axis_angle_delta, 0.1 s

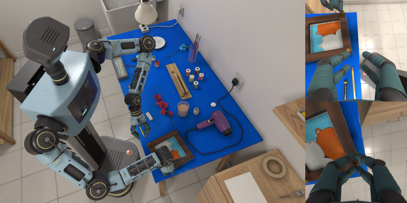R 512 -90 55, 8 4 -100, 42 -91 0, 0, tips 19 -7 131, 19 5 131, -19 5 131, -19 -7 131. L 326 49 101, 28 -45 -85, -84 -54 0, 27, tips 18 22 131, 19 -22 131, -19 -22 131, -19 22 131. Base. Camera 569 -412 1185, -19 53 -83, 96 27 -5

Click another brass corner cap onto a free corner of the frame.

right position: 0.0 0.0 -1.1; rotation: 0.95 -0.29 -0.12 0.1; thumb: 0.0 0.4 -0.2; index: 0.0 -0.5 -0.3; middle: 0.0 -0.6 -0.2; ring: 0.0 0.5 -0.2
left position: 0.0 0.0 0.0; gripper: 2.7; thumb: 0.0 0.0 0.0; index: 0.0 0.0 0.0; middle: 0.0 0.0 0.0; ring: 0.0 0.0 0.0
base: 0.0 0.0 0.0
